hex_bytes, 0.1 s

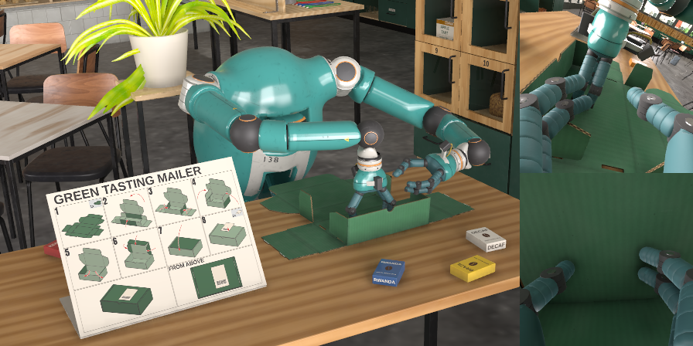R 242 809 1832, 1 100 0, 90 -1 43, 66, tips 0 -42 146, 12 41 147, -12 41 147. L 340 725 1898, -90 14 -42, -44 -33 83, 39, tips 0 30 145, 12 -29 147, -12 -22 145. Base. Camera 1608, -2 34 94, 100 5 0

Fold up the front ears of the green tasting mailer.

8008008008008008007B78008008008008008008008008007EB7F27FB800800800A208008008008008008008007E9802800800800
